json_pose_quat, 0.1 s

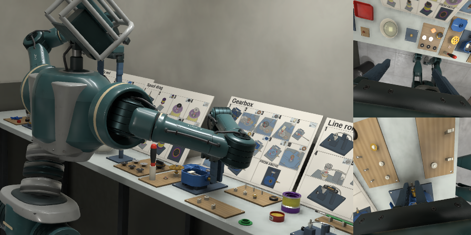R 439 -200 857, 1 2 -100, -100 -2 -1, 16. L 331 276 1131, 0 0 -100, 0 -100 0, 110. Base. Camera -811 -1435 1416, 64 74 -20, 76 -64 5
{"right": {"position": [0.439, -0.200, 0.857], "rotation": [0.013, -0.714, 0.700, 0.004], "gripper": 0.016}, "left": {"position": [0.331, 0.276, 1.131], "rotation": [0.000, 1.000, 0.000, 0.000], "gripper": 0.110}, "base": [0.000, 0.000, 0.000]}

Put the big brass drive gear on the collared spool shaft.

{"right": {"position": [0.438, -0.193, 0.877], "gripper": 0.019}, "left": {"position": [0.330, 0.276, 1.131]}}
